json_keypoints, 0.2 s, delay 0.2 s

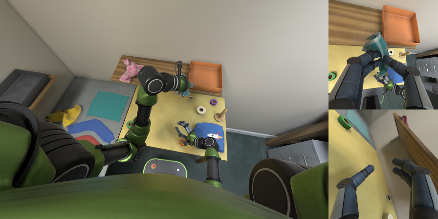R 392 -53 154, 65 76 -5, 35 -24 90, 41, tips 0 -29 145, 12 28 146, -12 28 146. L 483 -34 480, 60 -23 -76, -15 -97 17, 0, tips 0 7 142, 12 -9 145, -12 -6 144. Base. Camera 95 7 957, 45 6 -89, 13 -99 0
{"right": {"points": [314.8, -144.2, 160.4, 381.5, -45.5, 126.9, 403.0, -60.0, 181.6], "thumb": [0.0, -29.5, 145.4], "index": [11.5, 27.9, 146.4], "middle": [-11.5, 28.4, 146.3]}, "left": {"points": [410.4, -7.1, 571.6, 481.5, -43.9, 481.6, 484.4, -24.4, 478.2], "thumb": [0.0, 6.8, 141.8], "index": [11.5, -9.0, 145.2], "middle": [-11.5, -6.4, 144.2]}, "base": [0.0, 0.0, 0.000]}

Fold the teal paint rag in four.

{"right": {"points": [314.7, -140.5, 157.1, 381.4, -40.3, 128.0, 410.7, -64.5, 175.9], "thumb": [0.0, -29.4, 145.1], "index": [11.5, 27.8, 146.4], "middle": [-11.5, 28.6, 146.3]}, "left": {"points": [389.3, 21.9, 530.5, 467.1, -20.2, 448.8, 473.9, -1.5, 448.1], "thumb": [0.0, -7.6, 134.9], "index": [11.5, 6.0, 138.1], "middle": [-11.5, 5.2, 138.8]}}
